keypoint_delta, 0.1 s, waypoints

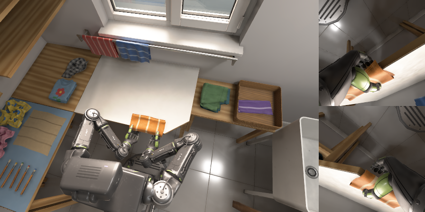R -83 1091 242, 25 5 97, -1 100 -5, 64, tips 15 8 124, 21 86 125, 4 86 125, -12 87 121, -27 89 109. L -263 1089 291, 25 5 97, 0 -100 5, 64, tips 15 -7 125, 21 -86 126, 4 -86 125, -13 -86 121, -28 -88 109. Base. Camera 1887, -6 92 39, 100 7 0

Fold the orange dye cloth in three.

R500501500500494500500503501t500500500i500500500m500500500r500500500l500501500 L500501500500494499500503499t500500500i500500500m500500500r500501500l500500500 B500500500
